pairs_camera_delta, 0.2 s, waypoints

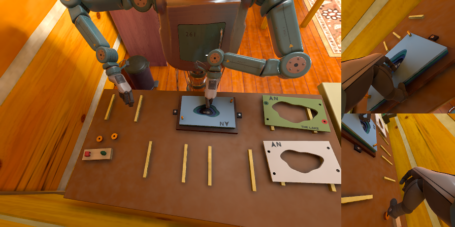R -203 -46 711, -4 80 60, 61 50 -62, 32, tips 16 14 109, 16 80 109, 6 44 74. L 190 -63 787, 10 45 89, 11 -89 44, 25, tips 16 -20 107, 16 -74 107, 6 -45 63. Base. Camera 722, -12 -45 -89

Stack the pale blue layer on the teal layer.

R: position x=+0 y=+0 z=+0 rotation rx=+0.1 ry=+0.3 rz=-0.2 grip=+1 thumb thumb_x=+0 thumb_y=+0 thumb_z=+0 index index_x=+0 index_y=+0 index_z=+0 middle middle_x=+0 middle_y=+0 middle_z=+0 | L: rotation rx=+0.0 ry=-0.2 rz=+0.4 grip=-15 thumb thumb_x=+1 thumb_y=-8 thumb_z=-2 index index_x=+0 index_y=+7 index_z=-2 middle middle_x=+0 middle_y=+0 middle_z=+0 | base forward=-1 left=+0 turn_left=+0.0
